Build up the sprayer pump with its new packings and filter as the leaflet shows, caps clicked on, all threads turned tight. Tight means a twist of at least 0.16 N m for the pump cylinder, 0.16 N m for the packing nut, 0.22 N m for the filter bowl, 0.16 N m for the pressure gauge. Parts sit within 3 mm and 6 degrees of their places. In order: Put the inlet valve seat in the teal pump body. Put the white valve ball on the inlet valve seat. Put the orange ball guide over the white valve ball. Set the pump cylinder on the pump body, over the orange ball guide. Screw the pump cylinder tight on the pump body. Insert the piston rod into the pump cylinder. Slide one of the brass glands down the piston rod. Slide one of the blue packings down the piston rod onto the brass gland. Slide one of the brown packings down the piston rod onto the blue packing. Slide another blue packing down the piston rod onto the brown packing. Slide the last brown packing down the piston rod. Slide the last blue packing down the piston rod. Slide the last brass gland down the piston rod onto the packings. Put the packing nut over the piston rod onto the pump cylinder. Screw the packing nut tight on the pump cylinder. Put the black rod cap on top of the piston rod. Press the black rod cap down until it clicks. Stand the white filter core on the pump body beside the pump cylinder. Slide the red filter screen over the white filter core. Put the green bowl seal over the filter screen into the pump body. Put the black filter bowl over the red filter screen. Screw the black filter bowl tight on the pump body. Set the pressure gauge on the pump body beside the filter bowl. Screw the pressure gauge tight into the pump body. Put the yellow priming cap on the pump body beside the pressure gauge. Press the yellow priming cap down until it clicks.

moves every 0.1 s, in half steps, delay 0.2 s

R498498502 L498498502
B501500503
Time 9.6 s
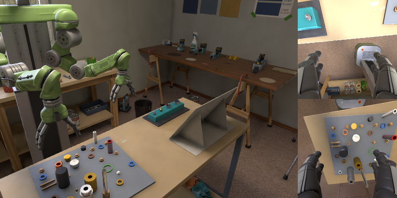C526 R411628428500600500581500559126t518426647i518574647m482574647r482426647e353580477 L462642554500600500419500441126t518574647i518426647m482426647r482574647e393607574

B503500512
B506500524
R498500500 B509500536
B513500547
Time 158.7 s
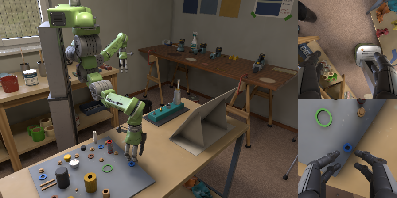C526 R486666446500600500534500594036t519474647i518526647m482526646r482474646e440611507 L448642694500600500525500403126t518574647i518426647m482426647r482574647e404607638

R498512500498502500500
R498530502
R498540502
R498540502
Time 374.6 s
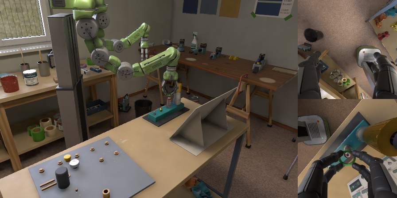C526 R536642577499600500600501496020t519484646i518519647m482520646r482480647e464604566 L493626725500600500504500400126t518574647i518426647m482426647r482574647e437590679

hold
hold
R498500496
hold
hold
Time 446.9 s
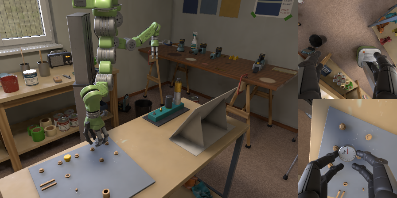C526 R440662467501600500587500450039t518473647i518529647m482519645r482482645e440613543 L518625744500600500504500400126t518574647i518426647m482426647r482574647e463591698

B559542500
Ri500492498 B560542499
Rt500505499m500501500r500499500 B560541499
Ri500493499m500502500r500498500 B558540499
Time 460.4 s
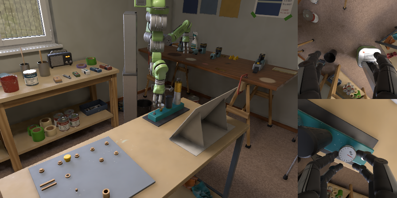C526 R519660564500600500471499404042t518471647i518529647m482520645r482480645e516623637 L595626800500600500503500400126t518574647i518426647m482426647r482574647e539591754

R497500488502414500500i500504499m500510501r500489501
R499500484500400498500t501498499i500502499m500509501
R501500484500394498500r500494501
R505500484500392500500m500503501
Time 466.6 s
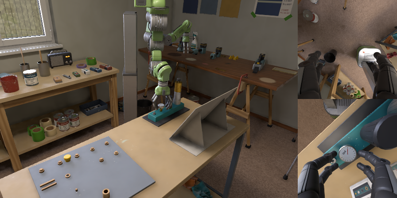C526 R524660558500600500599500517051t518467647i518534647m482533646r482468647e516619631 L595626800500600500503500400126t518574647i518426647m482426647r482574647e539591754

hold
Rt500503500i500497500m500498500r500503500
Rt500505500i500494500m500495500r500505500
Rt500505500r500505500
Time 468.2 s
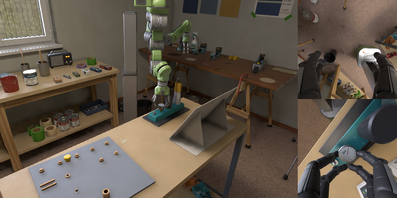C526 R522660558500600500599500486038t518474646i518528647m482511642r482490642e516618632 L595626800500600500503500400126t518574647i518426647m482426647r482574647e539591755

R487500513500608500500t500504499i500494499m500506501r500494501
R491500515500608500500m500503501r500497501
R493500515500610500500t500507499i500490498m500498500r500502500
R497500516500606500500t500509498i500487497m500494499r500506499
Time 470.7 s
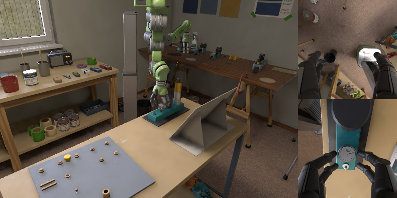C526 R520660559500600500576500435051t519466647i518533646m482532646r482468646e516620632 L595626800500600500503500400126t518574647i518426647m482426647r482574647e539591755

R512500497500406500500
R510500499500422500500
R506498499500454498500
hold
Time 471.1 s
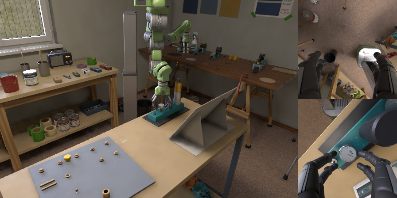C526 R523660558500600500600500503051t519466647i518533646m482533646r482467646e516618631 L595626800500600500503500400126t518574647i518426647m482426647r482574647e539591754

R498500500500498500500
hold
Rt500503500i500498500m500498500r500503500
Rt500505500i500495500m500496500r500505500
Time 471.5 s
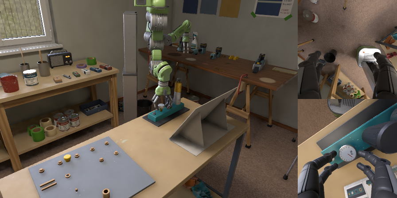C526 R524660558500600500597500524051t519466647i518533646m482533646r482467646e516618631 L595626800500600500503500400126t518574647i518426647m482426647r482574647e539591754

Rt500505500
Rt500505500i500495500m500496500r500505500
Rt500505500i500501500m500496500r500505500
Ri500501500m500496500
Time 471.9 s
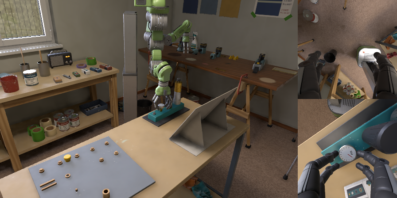C526 R524660558500600500597500524043t519471647i518530646m482529646r482471647e516618631 L595626800500600500503500400126t518574647i518426647m482426647r482574647e539591754

Rt500504499i500494499m500496499r500504499
Rt500510497i500484496m500489497r500512496
R498500500500506500500t500515495i500476493m500481494r500519493
R494500499500530500500t500514495i500479494m500485495r500515495
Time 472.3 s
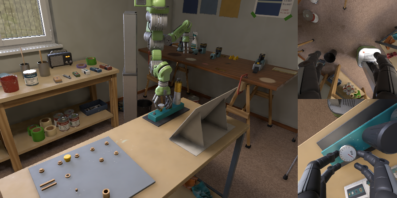C526 R524660558500600500597500524040t519474647i518530647m482525646r482476646e516618631 L595626800500600500503500400126t518574647i518426647m482426647r482574647e539591755

R488500499500560500500t500514496i500480495m500492498r500508498
R484498503500586500500t500511497i500485497m500503502r500497502
R484498505500600500500t500508498i500488498m500508504r500492504
R483500507500606500500t500506498i500491498m500509503r500490503
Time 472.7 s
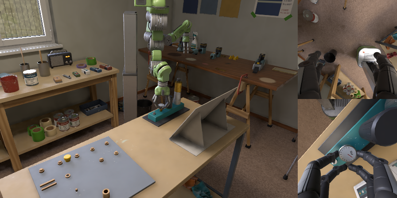C526 R522660558500600500600500494037t519475646i518528646m482509641r482492641e516618631 L595626800500600500503500400126t518574647i518426647m482426647r482574647e539591754

R485500511500608500500t500505499i500493499m500508503r500492503
R489500513500608500500t500505499i500494499m500507502r500494502
R491500513500608500500t500504499i500495499r500495501
R495500516500608500500m500503500
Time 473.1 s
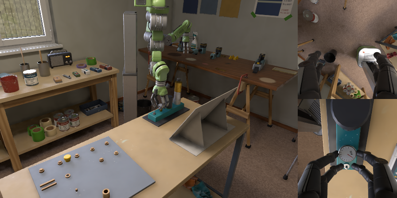C526 R519660559500600500568500427039t519474647i518528647m482519645r482482645e516620632 L595626800500600500503500400126t518574647i518426647m482426647r482574647e539591754

R497500516500606500500
R501500514500596500500t500508498i500493498m500498499r500502499
R501500510500578500500t500510498i500489498m500495499r500506499
R501500506500546500500t500511497i500488497m500493498r500508498
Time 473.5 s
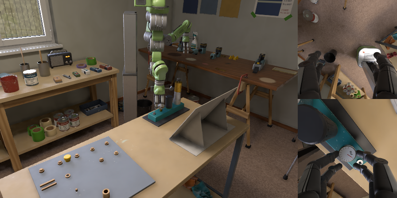C526 R518660562500600500507500400039t518473647i518528647m482522646r482478645e516621635 L595626800500600500503500400126t518574647i518426647m482426647r482574647e539591754

hold
Rt500508498i500490498m500499500r500501500
Rt500506498i500492498m500503501r500496501
Rt500504499i500495499r500496501
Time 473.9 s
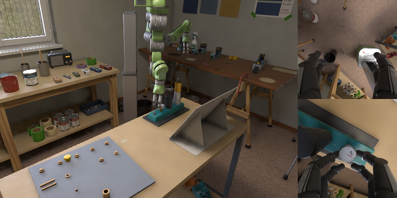C526 R519660564500600500470500405038t518474647i518528647m482516644r482485644e516622637 L595626800500600500503500400126t518574647i518426647m482426647r482574647e539591755

Rt500502500i500498500m500500499r500500499
Rt501500500i500501500m500498499r500502499
R498500498500498500500t500499500i500501500m500499499r500501499
R498500498500492500500t500499500i500502500m500501500r500499500
R499500494500468500500t500498499i500502499m500503500r500498500
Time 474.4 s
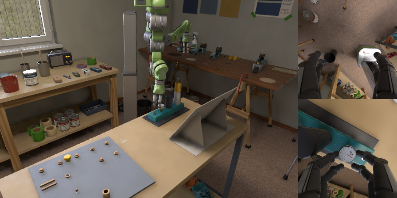C526 R519660564500600500470500405041t518472647i518529647m482517644r482484644e516622637 L595626800500600500503500400126t518574647i518426647m482426647r482574647e539591755

R497500490500440500500t500495500i500506500m500508501r500492501
R497500486500416500500t500494500m500512502r500487502
R499500484500402500500t500497500i500502500m500511502r500487502
R503500484500394500500m500508502r500491502
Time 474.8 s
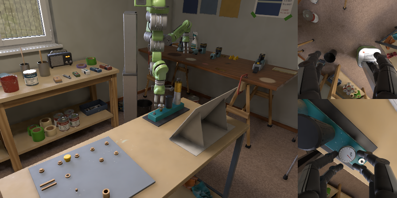C526 R519660562500600500500500400048t518469647i518533647m482522644r482480644e516622636 L595626800500600500503500400126t518574647i518426647m482426647r482574647e539591755

R505500484500392500500r500495501
R507500487500392500500i500499500
R511500489500394500500m500502500
R513500491500394500500r500499500
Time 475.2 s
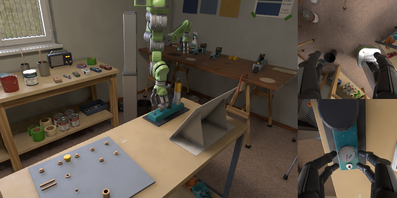C526 R520660559500600500569500428051t518467647i518534647m482532647r482468646e516621633 L595626800500600500503500400126t518574647i518426647m482426647r482574647e539591755

R512500495500396500500m500501500
R512500497500406500500
R510500499500424500500
R506498501500454500500
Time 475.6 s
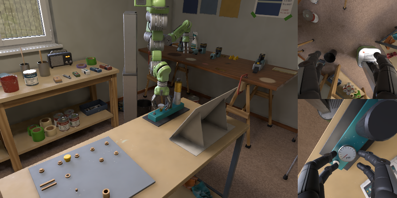C526 R523661558500600500600500495051t518467647i518533647m482533647r482468646e516619631 L595626800500600500503500400126t518574647i518426647m482426647r482574647e539591754

R500498500
hold
hold
Rt500505500i500495500m500495500r500505500
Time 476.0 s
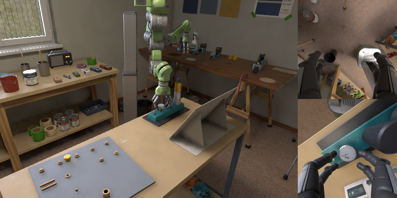C526 R524660558500600500597500523051t518467647i518533647m482533647r482468646e516618631 L595626800500600500503500400126t518574647i518426647m482426647r482574647e539591754

hold
Rt500505500i500495500m500495500
Rt500505500i500499500m500495500r500504500
Rt500503499i500496499m500497499
Rt500507498i500488497m500490497r500510498
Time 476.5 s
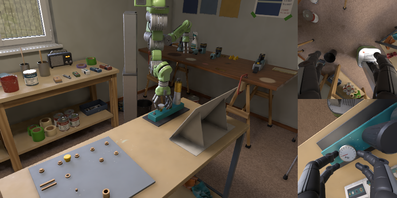C526 R524660558500600500597500523042t518472647i518530647m482528647r482472646e516618631 L595626800500600500503500400126t518574647i518426647m482426647r482574647e539591754

Rt500512496i500479494m500482494r500517495
Rt500515495i500476492m500480493r500520493
R494500499500516500500t500514496i500478493m500488496r500512495
R490500499500544500500i500479494m500496499r500505499
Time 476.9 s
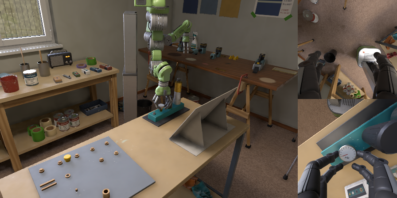C526 R524661558500600500597500523038t518474646i518528646m482519644r482481645e516618631 L595626800500600500503500400126t518574647i518426647m482426647r482574647e539591755

R486498501500574498500t500511498i500483496m500504503r500496503
R484500503500594498500t500508499i500487498m500508504r500492504
R484500505500604500500t500506499i500490499m500510504r500490504
R483500509500606500500t501505499i500492499m500509503r500491503
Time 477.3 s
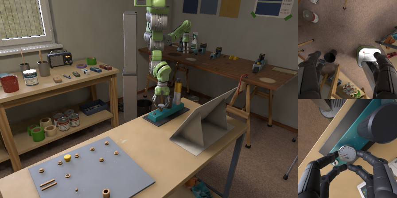C526 R522660558500600500599500485038t518474647i518528646m482509642r482491642e516619631 L595626800500600500503500400126t518574647i518426647m482426647r482574647e539591755

R487500511500608500500t501504499i500494499m500507502r500493502
R489502513500608500500i500495499m500505501r500495501
R493502515500608500500t500504499m500504501r500496501
R497500516500608498500t500503499i500496499r500497500
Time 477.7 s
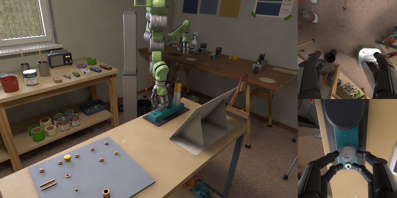C526 R519660560500600500560500420039t519473647i518528647m482519645r482480646e516620633 L595626800500600500503500400126t518574647i518426647m482426647r482574647e539591754

R499500516500602498500t500504499i500495499m500501500r500499500
R501500512500588500500t500506498i500493498m500498499r500502499
R503500508502562500500t500509498i500490498m500495499r500505499
R502500504500530500500t500510498i500489497m500494498r500507498
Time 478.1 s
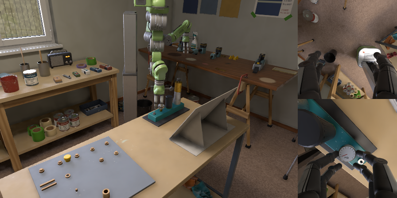C526 R518660563500600500490500401039t518473647i518528647m482522646r482477646e516622636 L595626800500600500503500400126t518574647i518426647m482426647r482574647e539591754

Ri500488496m500494498r500506498
R500500498500500500500t500508498i500489497m500498499r500502499
Rt500506498i500491498m500502501r500498501
Rt500505499i500493499m500505502r500495502
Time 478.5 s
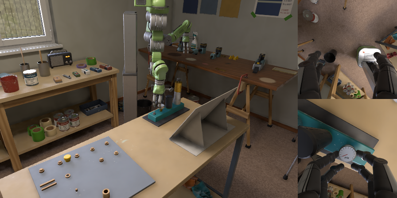C526 R519661564500600500469500405038t518474647i518528647m482516644r482484644e516622637 L595626800500600500503500400126t518574647i518426647m482426647r482574647e539591754

Rt500503499i500497499m500502500r500498500
Rt500501500i500499500m500498499r500502499
R500500498500498500500t500499500i500501500m500498499r500502499
R498500498500496500500t500499500i500501500m500500499r500500499
R499500494500480500500t500498500i500502500m500502500r500498500
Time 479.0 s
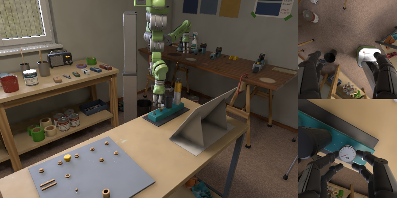C526 R519661564500600500469500405039t518473647i518528647m482519645r482481645e516622637 L595626800500600500503500400126t518574647i518426647m482426647r482574647e539591755

R497500492500454500500t500497500i500503500m500503500r500497500
R497500488500428500500t500493500i500506500m500512502r500489502
R497500486500408500500i500504500m500512502r500488502
R499500484500396500500t501498500i500501500m500511502r500489502
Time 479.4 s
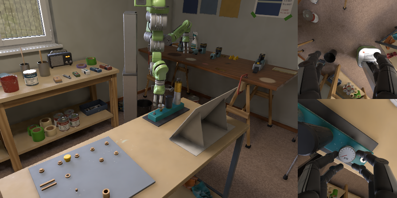C526 R519660563500600500485500401044t518470647i518530647m482519644r482481644e516622636 L595626800500600500503500400126t518574647i518426647m482426647r482574647e539591755

R503500484500394500500m500506501
R507500487500394500500r500496501
R509500487500394500500m500502500r500498500
R511500489500394500500
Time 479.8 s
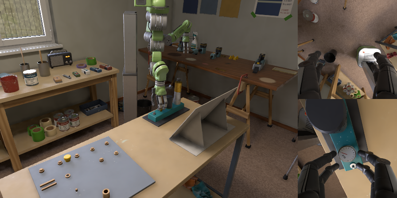C526 R519661560500600500553500415052t518466647i518534647m482531646r482469646e516621633 L595626800500600500503500400126t518574647i518426647m482426647r482574647e539591755

R513500493500394500500
R514500497500400498500
R512498499500414500500
R508498499500438500500
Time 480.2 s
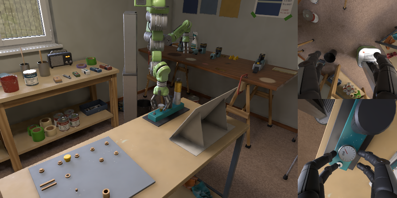C526 R521661558500600500595500467051t519466647i518533647m482533646r482467646e516619631 L595626800500600500503500400126t518574647i518426647m482426647r482574647e539591755

R502500500500470500500
R498500500
hold
hold
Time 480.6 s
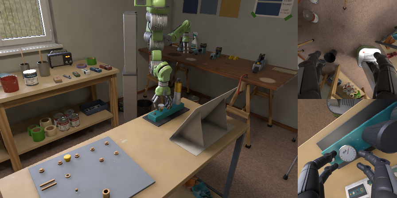C526 R524661558500600500598500522051t519466647i518533647m482533646r482467646e516618631 L595626800500600500503500400126t518574647i518426647m482426647r482574647e539591754

hold
Rt500504499i500497499m500498500r500502500
Rt500506499i500494499m500495500r500505500
Ri500495500
Rt500505500i500495500m500495500r500505500
Rt500504500i500501500m500496500r500505500
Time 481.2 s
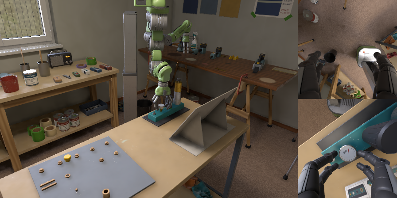C526 R524661558500600500598500522046t519470646i518531646m482531646r482469646e516618631 L595626800500600500503500400126t518574647i518426647m482426647r482574647e539591754

Rt500501500i500496499r500503499
Rt500507498i500487497m500489497r500511497
Rt500512496i500477493m500482494r500518494
R498500500500504500500t500514495i500475492m500481493r500519493
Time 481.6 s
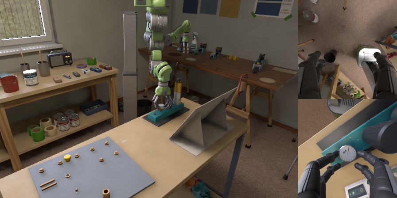C526 R524661558500600500598500522041t519473646i518530647m482526646r482475646e516618631 L595626800500600500503500400126t518574647i518426647m482426647r482574647e539591755

R494500499500530500500t500516495i500475492m500486495r500514495
R488500499500560500500t500514496i500478494m500496499r500504499
R484500501500586498500t500511498i500483496m500504503r500496503
R482500504500600500500t500509498i500486497m500507504r500492504
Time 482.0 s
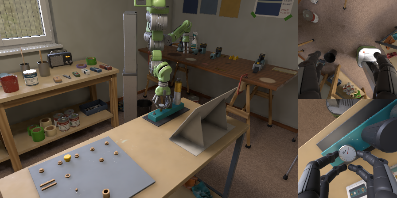C526 R524661558500600500599500514037t519474646i518528646m482507640r482493640e516619631 L595626800500600500503500400126t518574647i518426647m482426647r482574647e539591755

R483500507500606500500t500507499i500490498m500509504r500491504
R485500511500606500500t500505499i500491499m500509503r500491503
R489500513500606500500t500504499i500493499m500508502r500493502
R491500513500608500500t500504499i500494499m500506501r500494501
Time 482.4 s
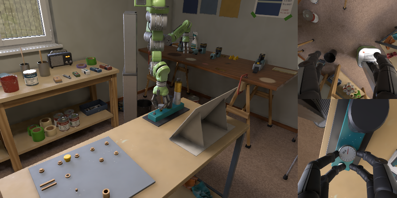C526 R521661558500600500590500457038t519474646i518528647m482512643r482488643e516620632 L595626800500600500503500400126t518574647i518426647m482426647r482574647e539591755

R495500516500608500500t500503499i500495499m500505501r500495501
R497502516500606500500t500505499i500495499m500502500r500498500
R499502514500594500500t500508498i500491498m500497499r500503499
R501500510500578498500t500510497i500488497m500492498r500507498
